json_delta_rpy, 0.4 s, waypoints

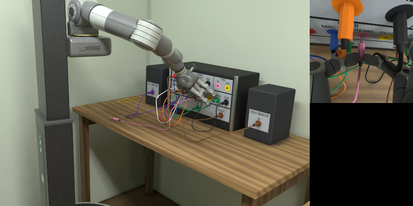R 634 -94 153, 62 5 -79, 22 -97 11, 6, tips 0 -16 159, 30 95 176, 0 13 161, -30 92 177. Camera -419 -1528 599, 47 84 -27, 88 -48 3

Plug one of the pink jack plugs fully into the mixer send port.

{"arm": {"position": {"x": 6.0, "y": 2.2, "z": -1.3}, "rotation": {"roll": -1.1, "pitch": 2.9, "yaw": 0.2}, "grip": 0.00, "thumb": {"thumb_x": 0.0, "thumb_y": 22.0, "thumb_z": -16.0}, "index": {"index_x": 0.0, "index_y": -0.8, "index_z": -0.1}, "middle": {"middle_x": 0.0, "middle_y": -33.3, "middle_z": -25.8}, "ring": {"ring_x": 0.0, "ring_y": 1.1, "ring_z": -0.9}}}
